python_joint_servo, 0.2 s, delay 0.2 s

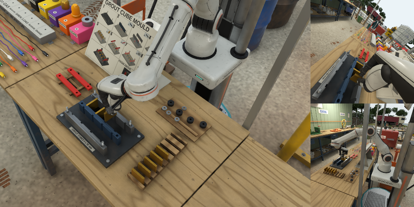R joints -16 33 85 -68 97 94, 653 20 122, -1 -7 -100, -7 -100 7, 0, tips 22 53 176, 23 77 178, 9 64 90, -14 61 79, -31 59 72. Torso joints 493. Base. Camera 1090 584 1011, -50 -40 -77, -69 72 7
arm.servo_j([-0.287, 0.582, 1.490, -1.186, 1.687, 1.643])
arm.gripper.move(0.000)
arm.move_thumb(0.022, 0.053, 0.176)
arm.move_index(0.023, 0.077, 0.178)
arm.move_middle(0.009, 0.064, 0.090)
arm.move_ring(-0.014, 0.061, 0.079)
arm.move_little(-0.031, 0.059, 0.072)
torso.move(0.493)
base.move(0.000, 0.000, 0.000)

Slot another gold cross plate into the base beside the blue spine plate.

arm.servo_j([-0.286, 0.586, 1.497, -1.186, 1.675, 1.657])
arm.move_thumb(0.025, 0.070, 0.170)
arm.move_index(0.026, 0.060, 0.172)
arm.move_middle(0.009, 0.064, 0.089)
arm.move_ring(-0.015, 0.061, 0.079)
arm.move_little(-0.030, 0.059, 0.073)
